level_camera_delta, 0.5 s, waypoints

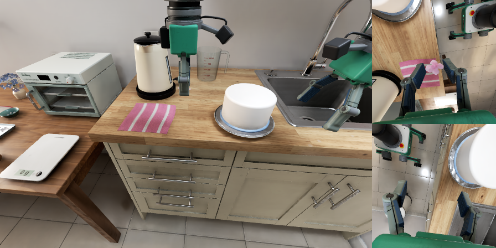R 285 201 279, -26 97 2, 9 0 100, 93. L -4 176 353, 0 100 0, -5 0 -100, 36. Base. Head 5 40. Camera 499, 0 65 76, 100 0 0

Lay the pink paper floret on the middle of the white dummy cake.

R499500500500500500500 L499500500500500500496 B508400500
